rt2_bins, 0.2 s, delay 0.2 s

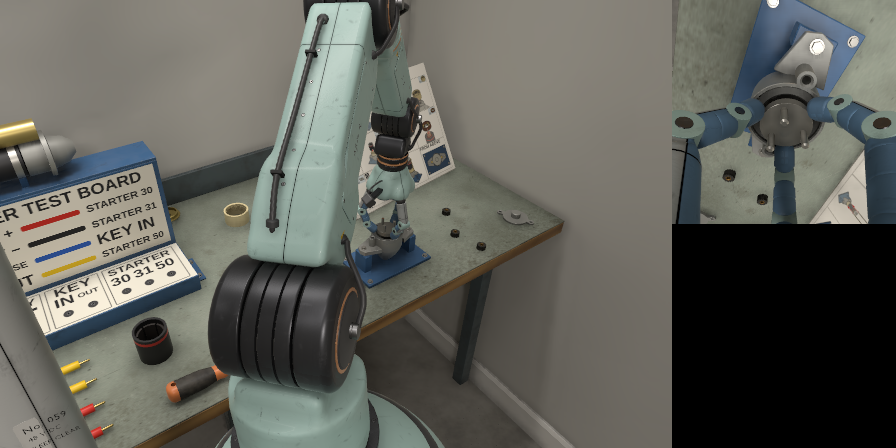R 340 -422 93, 1 0 -100, 99 -12 0, 39, tips 0 -26 146, 24 15 147, -24 15 147. Base. Camera -333 156 744, 67 -45 -59, -56 -83 -1

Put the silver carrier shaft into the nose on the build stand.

0 128 128 139 128 128 128 175 128 127 128 128 128 128 128 128 128 128 128 128
